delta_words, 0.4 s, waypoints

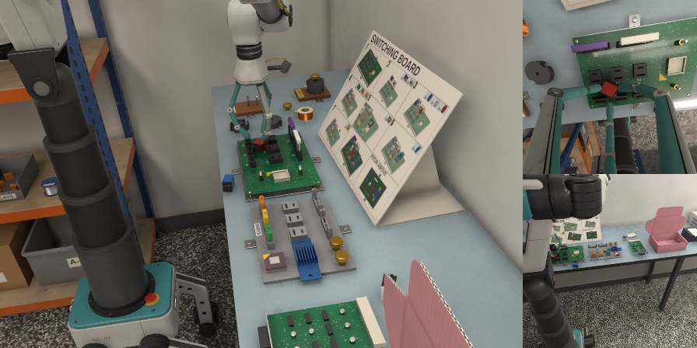R -60 568 1092, 0 100 0, -51 0 -86, 38, tips 0 -26 200, 22 13 199, -22 13 199. Base. Camera 616, -5 53 84, 100 9 0

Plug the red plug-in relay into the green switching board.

R right 1 down 14 ccw 1 close 1t500499500i500500500m500500500 B500500500
